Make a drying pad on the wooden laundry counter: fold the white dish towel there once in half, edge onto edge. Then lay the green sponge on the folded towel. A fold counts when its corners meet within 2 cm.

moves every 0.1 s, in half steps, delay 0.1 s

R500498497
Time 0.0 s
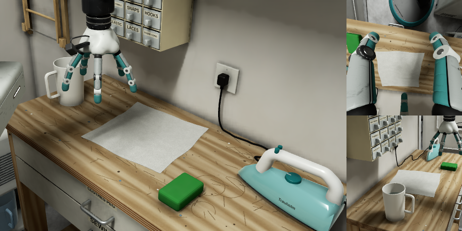C529 R462605479500600500490500599158t500410647i585472647m553573647r447573647l415472647e417472420

R507502493t500504500i496501500m498497500r502497500l504501500
R520508490500498500500t500507500i493502500m496494500r504494500l507502500
R530512489500496500500t500510500i491503500m494492500r506492500l509503500
R533516486500496500500t500510500i491503500m494492500r506492500l509503500
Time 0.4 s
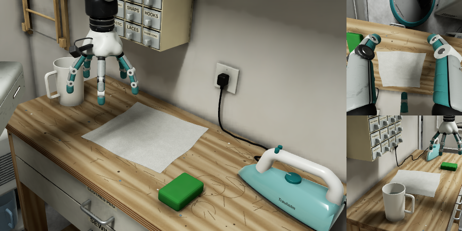C529 R465606478500600500489500599152t500416647i580474647m550568647r451568647l420474647e419472421

R532518485500496500500t500508500i490503500m494492500r506492500l510503500
R533520486501496499500t500506500i490503500m494492500r506492500l510503500
R532522487t500505500i490504500m494491500r506491500l510504500
R530524486500498500500t500506500i490504500m494491500r506491500l510504500
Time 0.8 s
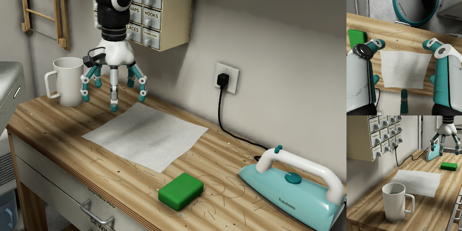C529 R473611475500600500486500599129t500426647i568478647m542558647r458558647l432478647e424474423

R530526486500496500500t500507500i490504500m494491500r506491500l510504500
R530528486t500507500i489503500m493491500r507491500l510503500
R532528485500498497500t500508500i489503500m493491500r507491500l511503500
R530530486499498499500t500508500i489503500m493491500r507491500l511503500
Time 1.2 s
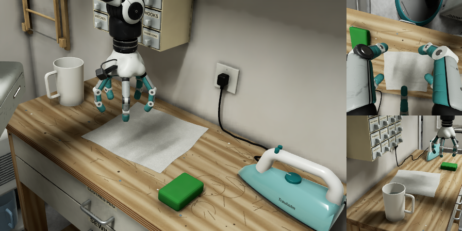C529 R480617473500600500484500599105t500435647i555482647m534547647r466547647l444482647e430477426

R530532486500496500500t500509500i495502500m497496500r503496500l510503500
R532532487t500509500i495502500m497496500r503496500l505502500
R530534486501498499500t500509500i496501500m497497500r503497500l503501500
R530534486t500505500
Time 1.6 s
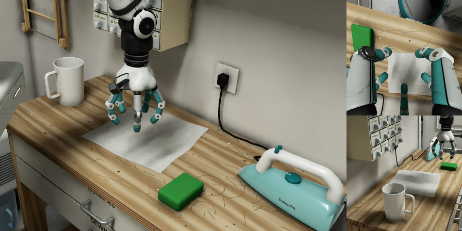C529 R487624470499600500482500598087t500446647i547485647m530541647r470541647l454485647e437481429

R530536486500498500500t500505500
R530536486t500503499i495502499m497496499r503496499l505502499
R532540487500498497500t500508498i489504497m493490497r507490497l512504497
R530544486500498497500t500502499i498501499m499498499r501498499l502501499
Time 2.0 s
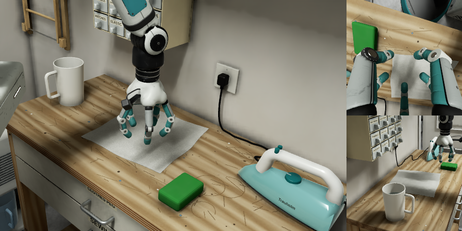C529 R494633468499600500480500598077t500452647i543486647m526537647r474537647l457486647e445486432

R530548486500498500500t500500501i504499501m503503501r497503501l496499501
R530550486500498500500t500498501
R530554486
R532556487501498499500m501501500r499501500
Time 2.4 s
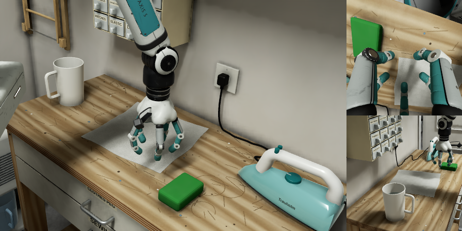C529 R501644465500600500479500598077t500453647i544486647m527537647r473537647l456486647e454494434

R522542491
R507516493
hold
hold
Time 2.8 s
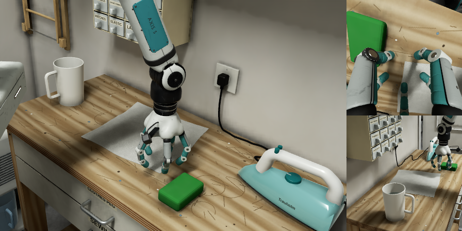C529 R505651464500600500478500597078t500453647i544486647m528538647r472538647l456486647e461501436

hold
hold
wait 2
R497496497
hold
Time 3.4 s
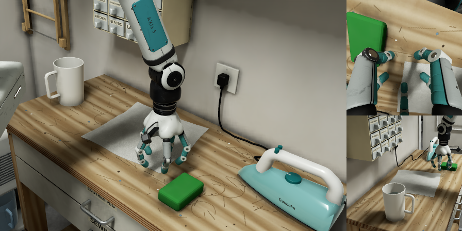C529 R505651463500600500478500597078t500453647i544486647m528538647r472538647l456486647e460501436

hold
R499502499
R499524499500498500500
R496544498500496500500
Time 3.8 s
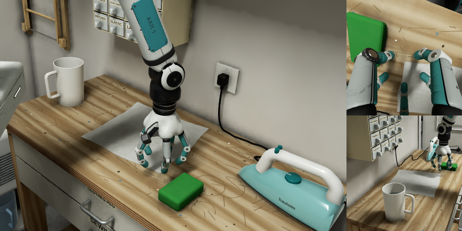C529 R505652464500600500478500597078t500453647i544486647m528538647r472538647l456486647e460501436

R496542498500496500500
R499528499
R499518499
R499510499
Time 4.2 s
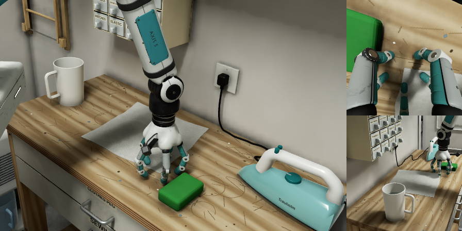C529 R505660464500600500475500597078t500453647i544486647m528538647r472538647l456486647e464507438

R497504497
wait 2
R499498499
hold
R499500499
R499502499
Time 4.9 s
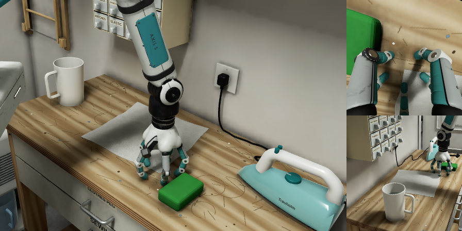C529 R505661464500600500476500597078t500453647i544486647m528538647r472538647l456486647e465508439

hold
hold
R497500500t500503500i497501500m498498500r502498500l503501500
R497500503t500506499i491503498m494493499r505493499l509503498
R496500504t500518495i476508492m485480493r515480493l525508492
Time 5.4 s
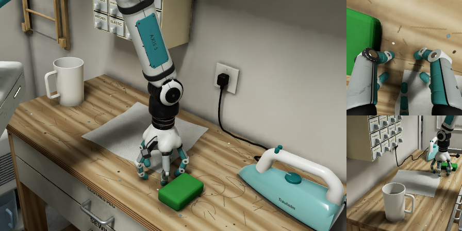C529 R505662464500600500476500597077t500454647i544486647m528537647r473537646l456486647e465508439

R496500504t500522493i471509488m482475489r518475489l530509488
R497500503t500527488i465511481m478470481r522470481l535511481
R497498503t500492504i511496506m506509505r494509505l489496506
R498496504t500487507i518494511m511515510r489515510l481494511
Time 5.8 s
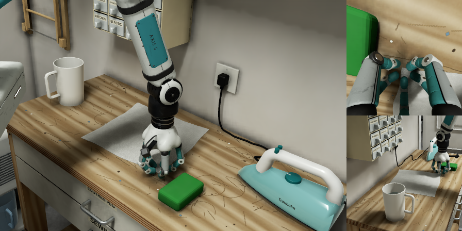C529 R504662465500600500476500597019t500478639i514495636m509512636r491512636l487495636e465509440

R497496506t500491506i512497509m507510509r493510509l488497509
R497498506t500508498i490504497m494491497r506492497l510504497
R497498503t500500501i500500501m500500501r500501501l500500501
R497498503t500500502i502499502m501502502r499502502l498499502
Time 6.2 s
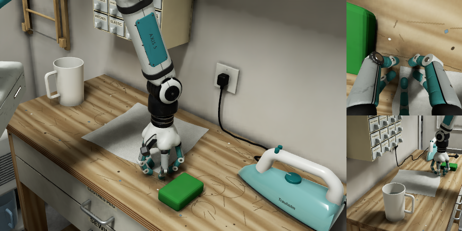C529 R504662466500600500476500597038t500470645i524492644m515521644r485521644l476492644e464509440

R497498503t500500502i504499503m502503503r498503503l496499503
R497498506t500503501i499500502m499499502r500499502l501500502
Rt500505500i497501501m498498501r501498501l503501501
R497500503t500505500i496501500m498497500r502497500l504501500
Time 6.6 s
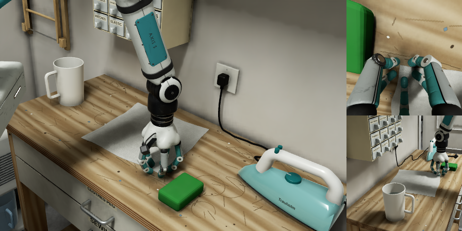C529 R504662468500600500475500597037t500472646i525492646m515521646r485521646l475492646e464509441

R497500503t500505500i495502500m497496500r503497500l505502500
R496500504t500505500i495502500r503497500l505502500
R496500504t500505500i495502500m497497501r502497501l504502500
Rt500502499i497501498m498499499r501498499l503501498
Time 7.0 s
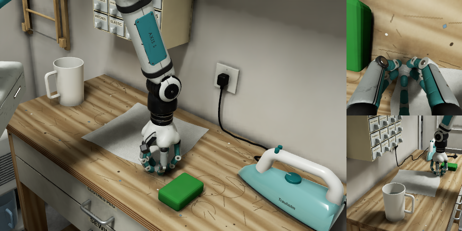C529 R503662469500600500476500597027t500478647i520493647m512516646r487517646l480493647e464509442

Rt500509495i486505492m492489493r508489493l514505492
Rt500518490i475508484m485480484r515480484l525508484
Rt500526483i467511473m480472473r521472473l534511473
Rt500523483i470511472m480473471r521474471l530511472
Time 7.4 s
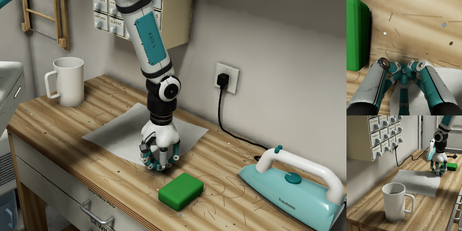C529 R503662469500600500476500597007t500488642i508497641m507508642r492509642l492497641e464509442

Rt500522483m480474471l529510472
Rr520474471
Rm480474470l529509471
hold
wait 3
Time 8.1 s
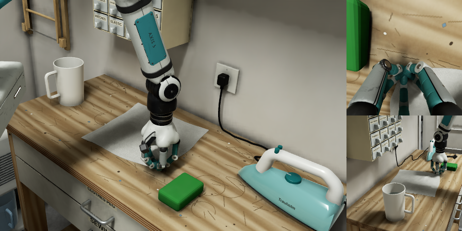C529 R503662469500600500476500597004t500490642i506498640m506507642r493508642l494498641e464509442

R496484501
R493470504
R482460510
R475458517
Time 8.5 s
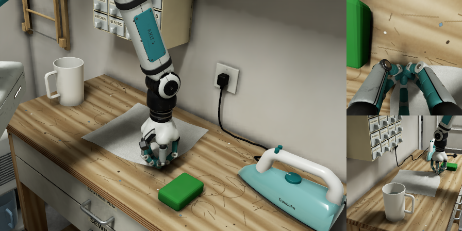C529 R503659470500600500476500597004t500490642i506498640m506507642r493508642l494498641e462507441

R481470512
hold
hold
hold
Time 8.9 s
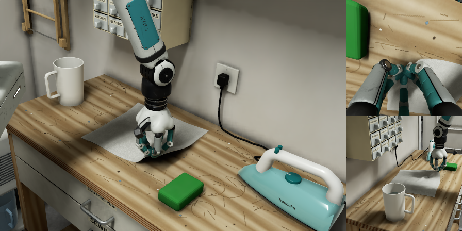C529 R499653473500600500476500597004t500490642i506498640m506507642r493508642l494498641e458502441

hold
R477484510499486496500
R455470522495472491500
R443466527492466488500
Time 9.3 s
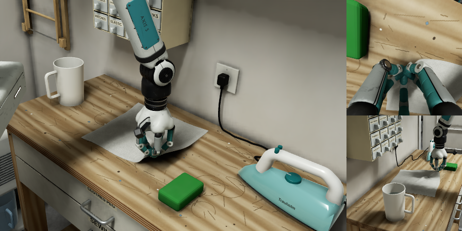C529 R498653473501600500472500596004t500490642i506498640m506507642r493508642l494498641e457501442

R443470527492466488500
R442474528492468488500
R442478531491468490500
R443484530491468490500
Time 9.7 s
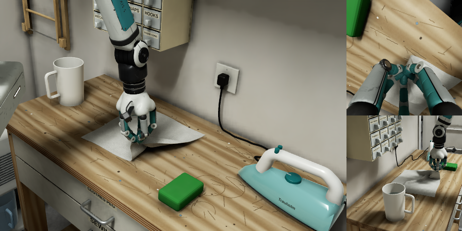C529 R486646480510599495449510586004t500490642i505498640m506507642r493508642l494498641e445495446

R443490527489468491500
R448498526488468492500
R452504525488466492500l528510472
R454508523486468491500
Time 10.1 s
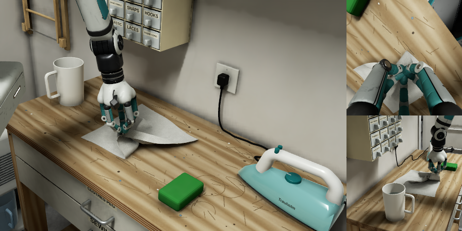C529 R475644487519598490431521569004t500490642i505498640m506507641r493508641l495498640e436493452

R451512523486470491500
R446516527486472491500r520474471
R442520531486474491500
R442524531488478492500
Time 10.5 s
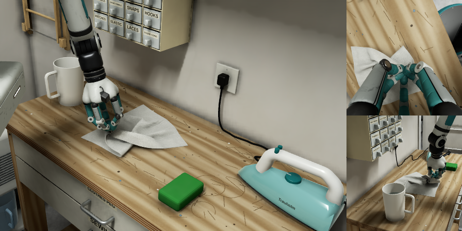C529 R464647493529595485419532549004t500490642i505498640m506507641r493508641l495498640e428496459

R445528528489482491500
R452528525490486492500t500492505i510497507m505508505r495508505l491497507
R461528519493490495500t500495505i506498507l494498507
R471528516496492498500t500497504i505499506m504507504r496507504l496499505
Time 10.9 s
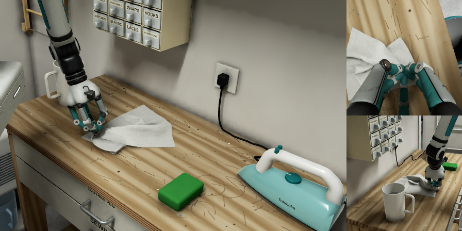C529 R453653499537591481415541534006t500488643i506497641m507508642r493509643l494498641e419503468

R478526512497494497500t500503501i500501502l501501502
R486516505499498499500t500505500i496502500l504502500
Rt500506500i495502500l505501501
Rt500506499i494501501l506501502
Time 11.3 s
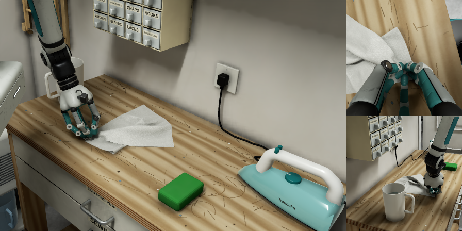C529 R448658502540590480415544529017t500487647i510497647m510514646r489515646l491498647e416509473

Rt500507499i493501501l507501500
Rt500507499i492501500l508501499
Rt500508498i492501498
Rt500510498l507500497
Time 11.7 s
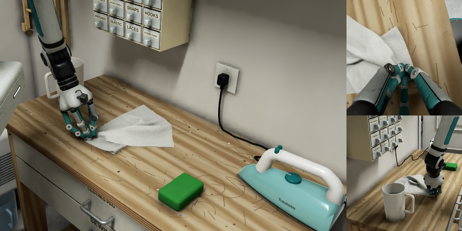C529 R448658502539590480415544529016t500489649i508500650m511515646r489515646l493500650e416509473

Rt500515495i487502494m496494496r505494496l512501494
Rt500524484i468507479m485479484r515479484l532506479
Rt500534471i452511458m477468469r523468469l547509459
Rt500536466i449512449m477466464r523466464l551509450
